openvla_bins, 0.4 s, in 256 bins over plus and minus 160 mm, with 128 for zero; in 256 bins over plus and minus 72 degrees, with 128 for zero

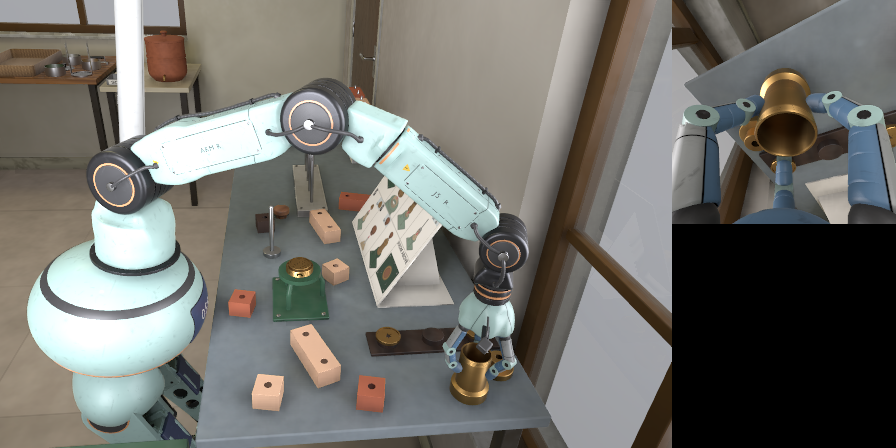R 251 250 928, -5 88 47, -68 -38 63, 47, tips 0 -30 146, 28 17 146, -27 16 146. Base. Camera 728, 4 -87 -48

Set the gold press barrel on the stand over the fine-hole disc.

92 83 136 129 115 121 57 128 128 128 128 128 128 128 128 128 128 128 128
